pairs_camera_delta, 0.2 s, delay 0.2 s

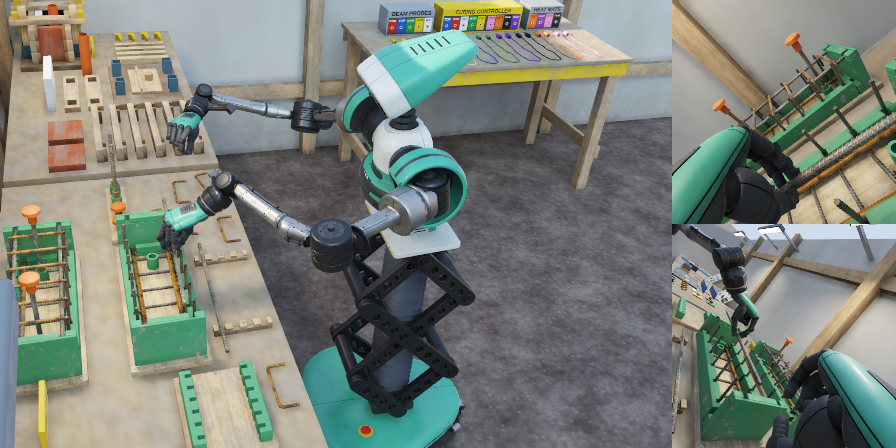R -439 -197 2135, -18 98 -2, -13 -4 -99, 9, tips 18 30 106, 18 64 108, 6 43 74, -10 40 66, -21 39 60. L -409 54 1863, -28 84 46, 91 8 40, 5, tips 15 -37 124, 24 -56 125, 6 -57 125, -10 -40 61, -20 -36 57. Base. Camera 1284, 7 -83 -55

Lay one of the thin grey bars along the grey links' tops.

R: position x=+0 y=-1 z=+0 grip=-1 thumb thumb_x=+0 thumb_y=+0 thumb_z=+0 index index_x=+0 index_y=+0 index_z=+0 middle middle_x=+0 middle_y=+0 middle_z=+0 ring ring_x=+0 ring_y=+0 ring_z=+0 little little_x=+0 little_y=+0 little_z=+0 | L: position x=-75 y=+18 z=-19 rotation rx=+0.2 ry=+0.2 rz=-0.4 grip=-5 thumb thumb_x=+2 thumb_y=-15 thumb_z=-5 index index_x=-2 index_y=+7 index_z=-3 middle middle_x=-1 middle_y=+5 middle_z=-2 ring ring_x=+0 ring_y=+0 ring_z=+0 little little_x=+1 little_y=+0 little_z=+0 | base forward=+0 left=+0 turn_left=+0.0
